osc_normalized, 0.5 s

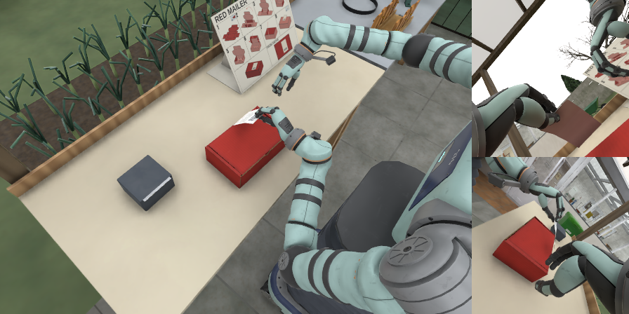R 530 -185 152, 2 14 -99, 19 97 14, 32, tips 13 17 104, 17 61 105, 4 61 105. L 499 -21 185, 85 -1 -53, -53 1 -85, 0, tips 13 -36 104, 18 -44 105, 3 -44 105. Base. Camera 197 457 829, 34 -42 -84, -75 -66 3

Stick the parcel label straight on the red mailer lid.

[0.000, 0.000, 0.000, 0.000, 0.000, 0.000, 0.21, 0.000, 0.000, 0.000, 0.000, 0.000, 0.000, 0.000, 0.000, 0.000, -0.027, 0.003, -0.127, 0.057, 0.000, -0.012, 0.99, 0.000, 0.000, 0.000, 0.000, 0.000, 0.000, 0.000, 0.000, 0.000, 0.000, 0.000, 0.000]
